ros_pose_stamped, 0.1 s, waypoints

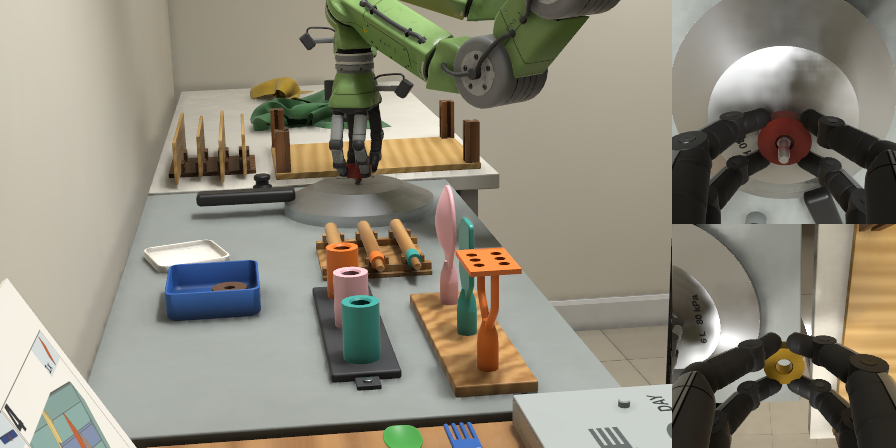R 453 -182 930, 0 0 -100, 34 -94 0, 3, tips 19 -9 146, 18 10 145, -18 10 146, -18 -10 145. L 416 -34 870, 0 1 -100, 7 100 1, 22, tips 19 19 146, 18 -18 146, -18 -18 146, -18 19 146. Base. Camera -9 1637 1236, 26 -93 -26, -97 -26 -4
right_pose: {position: {x: 0.4526, y: -0.1816, z: 0.9301}, orientation: {x: 0.985, y: 0.172, z: 0.001, w: 0.000}}
right_gripper: {position: 0.0028}
right_thumb: {thumb_x: 0.0187, thumb_y: -0.0089, thumb_z: 0.1457}
right_index: {index_x: 0.0184, index_y: 0.0100, index_z: 0.1452}
right_middle: {middle_x: -0.0184, middle_y: 0.0098, middle_z: 0.1456}
right_ring: {ring_x: -0.0184, ring_y: -0.0097, ring_z: 0.1451}
left_pose: {position: {x: 0.4156, y: -0.0341, z: 0.8700}, orientation: {x: -0.037, y: -0.999, z: -0.003, w: 0.001}}
left_gripper: {position: 0.0216}
left_thumb: {thumb_x: 0.0186, thumb_y: 0.0195, thumb_z: 0.1457}
left_index: {index_x: 0.0184, index_y: -0.0181, index_z: 0.1457}
left_middle: {middle_x: -0.0184, middle_y: -0.0178, middle_z: 0.1459}
left_ring: {ring_x: -0.0184, ring_y: 0.0186, ring_z: 0.1459}
base: {forward: 0.0000, left: 0.0000, turn_left: 0.000}

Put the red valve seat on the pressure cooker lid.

right_pose: {position: {x: 0.4527, y: -0.1809, z: 0.9304}, orientation: {x: 0.985, y: 0.174, z: 0.000, w: 0.000}}
right_gripper: {position: 0.0000}
right_thumb: {thumb_x: 0.0181, thumb_y: -0.0003, thumb_z: 0.1420}
right_index: {index_x: 0.0224, index_y: -0.0010, index_z: 0.1402}
right_middle: {middle_x: -0.0144, middle_y: -0.0012, middle_z: 0.1406}
right_ring: {ring_x: -0.0144, ring_y: 0.0003, ring_z: 0.1410}
left_pose: {position: {x: 0.4154, y: -0.0341, z: 0.8596}, orientation: {x: -0.034, y: -0.999, z: -0.003, w: 0.000}}
left_gripper: {position: 0.0077}
left_thumb: {thumb_x: 0.0184, thumb_y: 0.0127, thumb_z: 0.1437}
left_index: {index_x: 0.0194, index_y: -0.0082, index_z: 0.1423}
left_middle: {middle_x: -0.0174, middle_y: -0.0083, middle_z: 0.1429}
left_ring: {ring_x: -0.0174, ring_y: 0.0077, ring_z: 0.1425}
base: {forward: 0.0003, left: 0.0000, turn_left: 0.000}
